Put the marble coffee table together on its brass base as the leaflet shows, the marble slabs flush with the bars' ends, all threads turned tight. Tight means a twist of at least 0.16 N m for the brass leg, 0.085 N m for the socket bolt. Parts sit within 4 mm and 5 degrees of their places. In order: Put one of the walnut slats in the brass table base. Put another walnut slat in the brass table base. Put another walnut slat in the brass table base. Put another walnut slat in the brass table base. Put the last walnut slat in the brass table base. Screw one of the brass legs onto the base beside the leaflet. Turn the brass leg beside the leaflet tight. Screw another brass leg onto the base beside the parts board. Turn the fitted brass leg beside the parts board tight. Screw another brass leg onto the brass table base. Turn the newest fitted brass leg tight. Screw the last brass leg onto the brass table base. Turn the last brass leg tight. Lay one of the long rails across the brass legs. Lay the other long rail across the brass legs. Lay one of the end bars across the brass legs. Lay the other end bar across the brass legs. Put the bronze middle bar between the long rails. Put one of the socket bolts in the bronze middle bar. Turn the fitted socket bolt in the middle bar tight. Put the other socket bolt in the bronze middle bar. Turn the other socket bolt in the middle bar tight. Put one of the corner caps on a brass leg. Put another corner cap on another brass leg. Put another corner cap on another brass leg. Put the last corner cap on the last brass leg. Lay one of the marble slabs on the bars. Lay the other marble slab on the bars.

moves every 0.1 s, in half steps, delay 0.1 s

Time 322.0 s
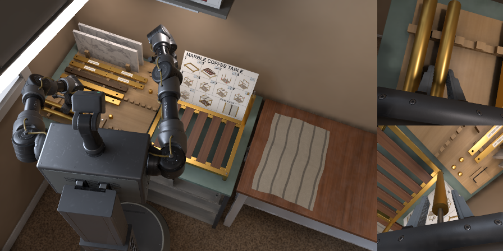C561 R494889542500600500439500580046e495814480 L353960525460591515535500594025e351851486

R500430500501466498500e516440497 L500486500
R500408500501438498500e526410491 L500464500
R501396498500418500500e526396485 L507434498501500498500
R502398494500410500500e512404481 L518414495499500496500
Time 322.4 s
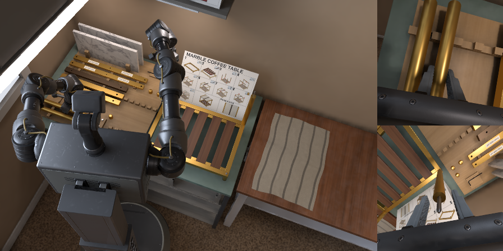C561 R494875543501600500418501557046e499798479 L353955525460591515535500594025e348846487

R499422496504410499500 L545414491495500490500
R494456498509412499500 L575434488491500482500
R492486498513414498500 L600452483491500476500
R492500493517418499500 L610464482489500474500
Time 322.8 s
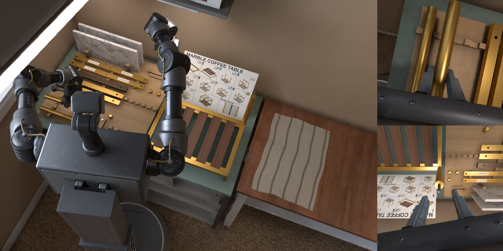C561 R493862542501600504400501505046e503787476 L361941524467593513535500594025e345838489

R490502486520420498500e586472479 L612466482489500474500
R488504479521420498500e584478478 L613466481489500474500
R485504472523422499500e579478474 L611466478490500472500
R483508467523422499500e576478471 L609466479490500472500
